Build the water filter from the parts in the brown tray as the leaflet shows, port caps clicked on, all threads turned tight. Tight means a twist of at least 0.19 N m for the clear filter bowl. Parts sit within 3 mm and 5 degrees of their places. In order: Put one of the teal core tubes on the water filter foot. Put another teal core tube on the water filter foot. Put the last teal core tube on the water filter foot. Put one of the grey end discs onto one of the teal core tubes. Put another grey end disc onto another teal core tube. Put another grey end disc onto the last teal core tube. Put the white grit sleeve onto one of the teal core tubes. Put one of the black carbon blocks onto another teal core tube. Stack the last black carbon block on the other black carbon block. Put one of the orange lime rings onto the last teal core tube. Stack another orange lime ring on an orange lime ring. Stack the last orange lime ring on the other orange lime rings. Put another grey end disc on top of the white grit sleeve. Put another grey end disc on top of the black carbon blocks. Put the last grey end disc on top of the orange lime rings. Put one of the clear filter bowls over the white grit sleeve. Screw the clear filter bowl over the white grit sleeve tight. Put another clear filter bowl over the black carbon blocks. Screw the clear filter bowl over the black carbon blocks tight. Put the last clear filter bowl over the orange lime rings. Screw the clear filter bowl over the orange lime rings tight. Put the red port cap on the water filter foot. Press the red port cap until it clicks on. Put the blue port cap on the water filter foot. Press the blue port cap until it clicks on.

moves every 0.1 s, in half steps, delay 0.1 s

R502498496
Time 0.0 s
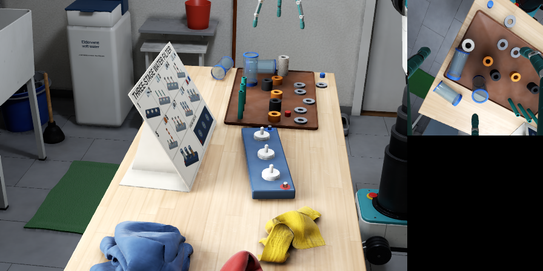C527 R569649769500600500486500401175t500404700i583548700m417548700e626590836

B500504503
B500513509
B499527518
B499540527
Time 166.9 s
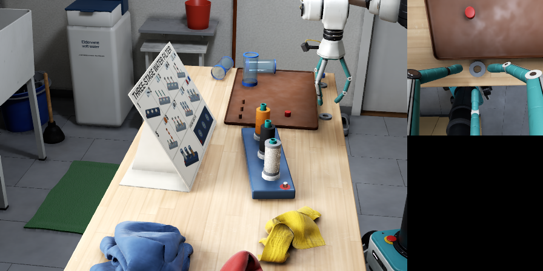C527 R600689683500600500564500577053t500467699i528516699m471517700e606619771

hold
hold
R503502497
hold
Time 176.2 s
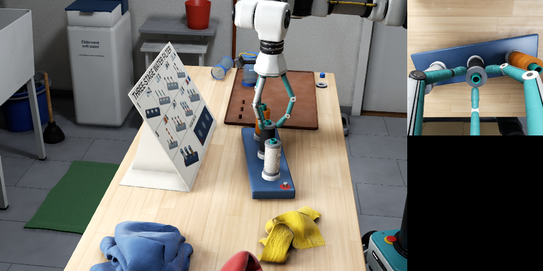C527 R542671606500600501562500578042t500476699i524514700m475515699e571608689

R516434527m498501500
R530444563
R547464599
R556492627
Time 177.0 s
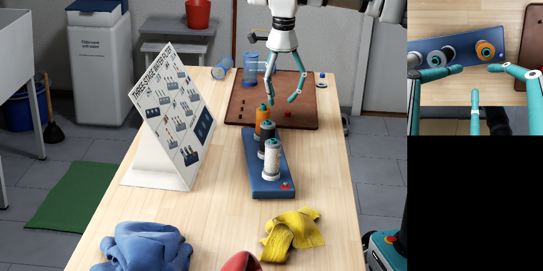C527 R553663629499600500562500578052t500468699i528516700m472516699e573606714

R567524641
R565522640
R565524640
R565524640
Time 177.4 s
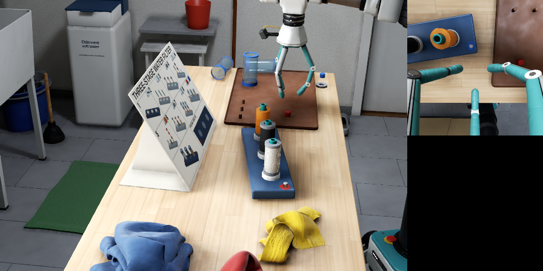C527 R563667651500600500562500578052t500468699i528516700m472516699e580609736

R565524640
R567522641
R565522640
R565522640
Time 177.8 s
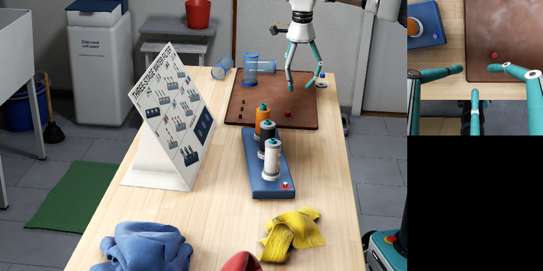C527 R573671672500600500562500578052t500468699i528516700m472516699e593612757

R565522640
R565522640
R567522641
R565522640
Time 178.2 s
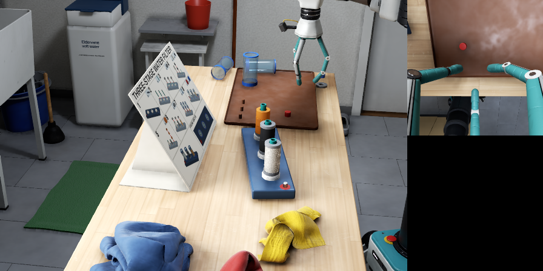C527 R583674694500600500562500578052t500468699i528516700m472516699e614616776

R565522640
R565524640
R565522640e705504549
R567522641e707506530
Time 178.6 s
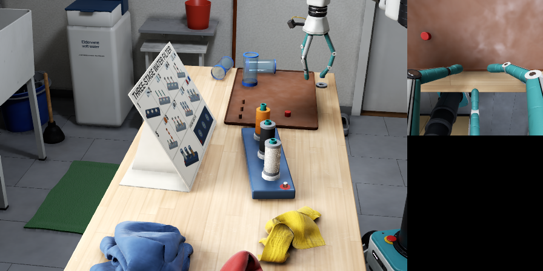C527 R592678713500600500562500578052t500468699i528516700m472516699e642616789

R566524639e703510515
R562530632e692506501
R557538624e671502489
R547550599e628502485
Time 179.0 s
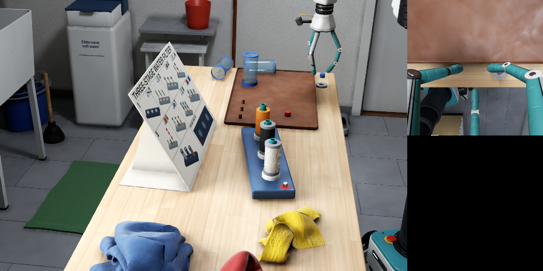C527 R603682738500600500562500578052t500468699i528516700m472516699e673617792

R535556571
R521552541
R513542519
R506526505
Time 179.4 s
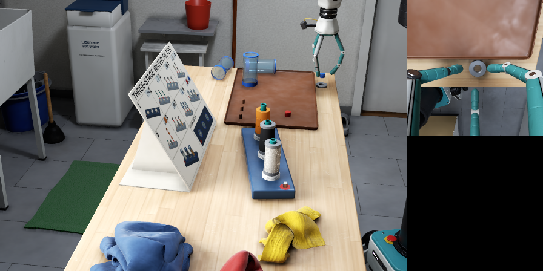C527 R610690751500600500562499578052t500468699i528516700m472516699e689617789

hold
R501504498
hold
hold
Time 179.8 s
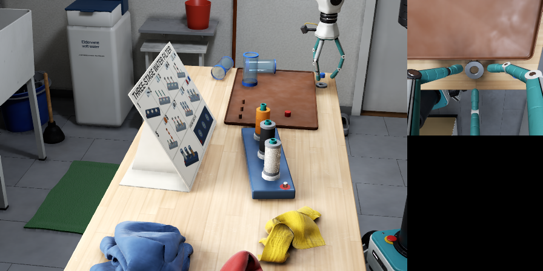C527 R611694752500600501562499578052t500468699i528516700m472516699e691617789

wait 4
R499496497
hold
hold
hold
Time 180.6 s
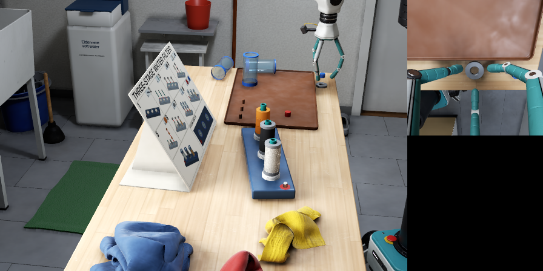C527 R610694752500600501562499578052t500468699i528516700m472516699e690617789

hold
R505508498
R506520496497502501500
R508534497
R505540498
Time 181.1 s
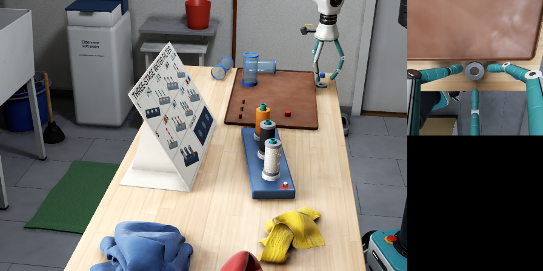C527 R610696752500600500562500578052t500468699i528516700m472516699e690617789

R503538499e504506500
R501528498
R501516498
hold
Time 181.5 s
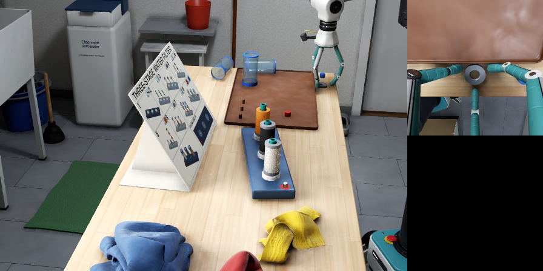C527 R611701752500600500563500578052t500468699i528516700m472516699e691617789

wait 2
Rt500502500i498499500m502499500
Rt500505500i496498500m504498500
hold
Rt500505500i496498500m504498500
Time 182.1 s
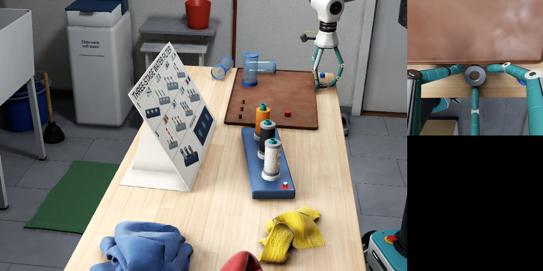C527 R611702752500600500563500578048t500470699i527516699m474515699e691618789

Rt500505500i496498500m504498500
Rt500505500i496498500m504498500
Rt500505500i496498500m504498500
Rt500502499i497498499m503498499
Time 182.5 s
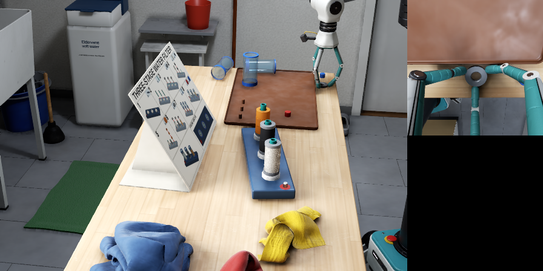C527 R611702752500600500563500578040t500475699i524514699m477513699e691618789

Rt500506498i491495497m508495497
Rm509494497
Ri492495498m508495498
R501492498
R501486498
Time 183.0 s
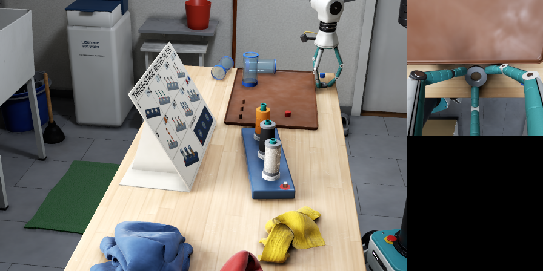C527 R611702752500600500563500578037t500477699i523513699m479512699e691618789

R501478498
R503474497
R503478497
hold
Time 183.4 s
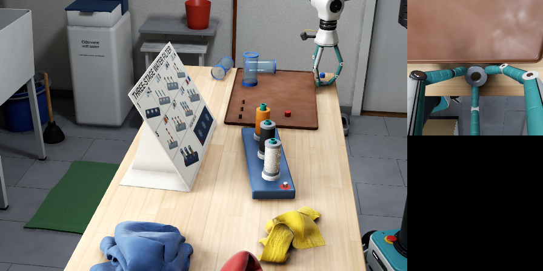C527 R611700752500600500563500578037t500477699i523513699m478512699e691617789

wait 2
R501496498
hold
R501494498
R499484493
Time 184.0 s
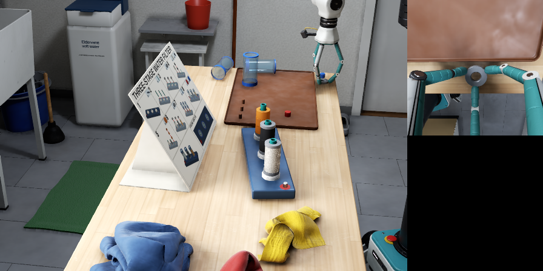C527 R611698752500600499563500578037t500477699i523513699m478512699e691617789

R494472484
R484460464
R471452443
R455452415e397506514
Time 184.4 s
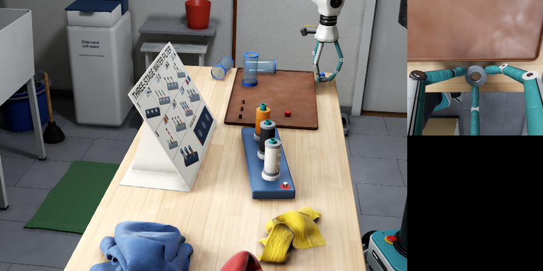C527 R610695750500600500563500578037t500477699i523513699m478512699e689617789

R443454394
R436456378
R434456372
R434456368
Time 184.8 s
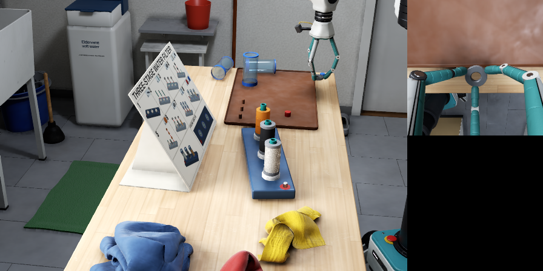C527 R603689738500600500563500578037t500477699i523513699m478512699e670618792

R434456368
R434456368e321490452
R434458368e330484439
R434456368
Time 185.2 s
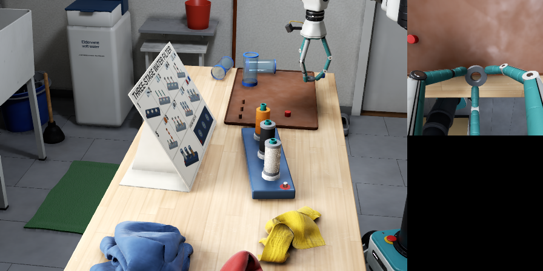C527 R590682717500600500563500578037t500477699i523513699m478512699e641618788

R434458368
R434458368
R434458368
R433456370
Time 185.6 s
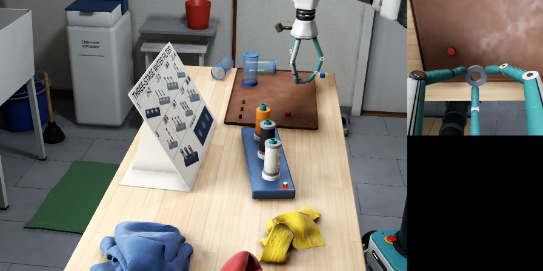C527 R580677699500600500563500578037t500477699i523513699m478512699e615615777

R433456370e391472392
R433456370e399474385
R435458369501498503500e409472383
R435458369e418472378
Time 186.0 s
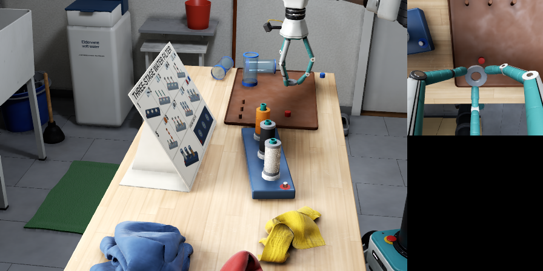C527 R569671680501600500563500578037t500477699i523513699m478512699e596611760

R434458368
R434456368499500502500
R433458370
R435464373
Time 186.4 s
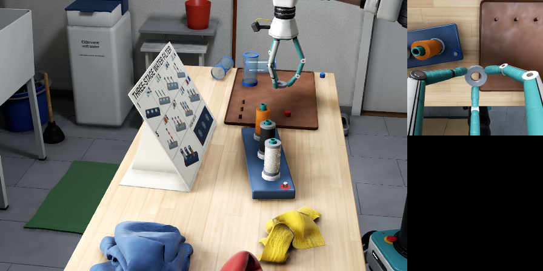C527 R556664658500600500562499578037t500477699i523513699m478512699e582606740

R439474379
R450496399
R461518422
R476532451
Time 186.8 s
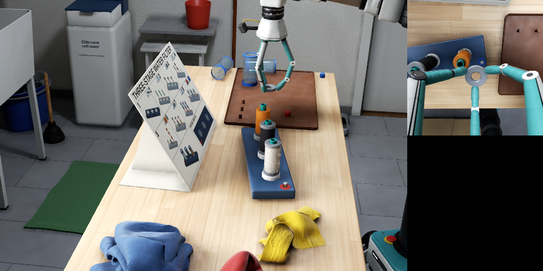C527 R546659639501600500562499578037t500477699i523513699m478512699e575603721

R489532475
R499522488
Ri493494499m509496498
hold
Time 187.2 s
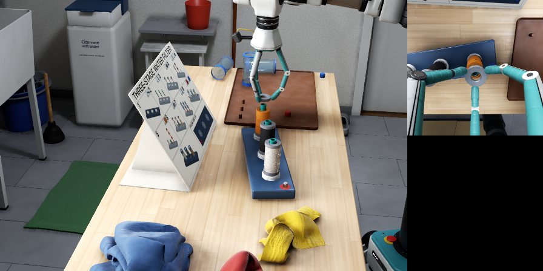C527 R543664634500600500562500578037t500477699i523513699m478512699e574605716

hold
hold
Ri491496498m507495498
hold
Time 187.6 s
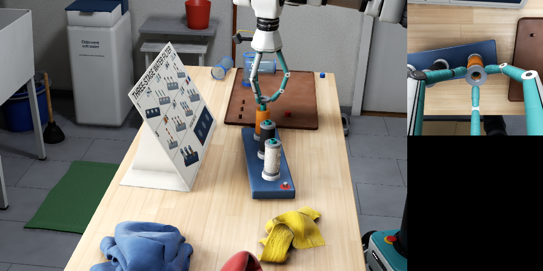C527 R543665633500600500562500578037t500477699i524513700m479513699e573606716

hold
R503498499
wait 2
R503502497
R504506495
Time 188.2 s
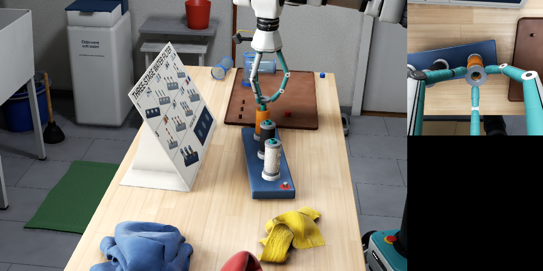C527 R543665633500600500562500578037t500477699i523513700m479512699e573606716

R504510495
R503512497
R503514499
R503514499
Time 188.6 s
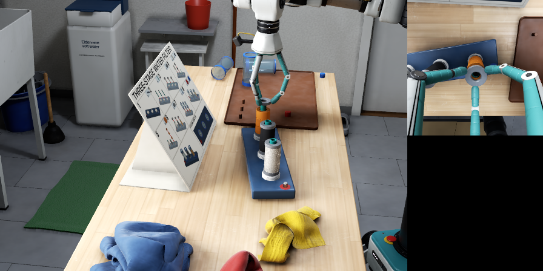C527 R543667633500600500562500578037t500477699i523513700m479512699e573606716

R503518499
R503520497
R503520499
R503516499
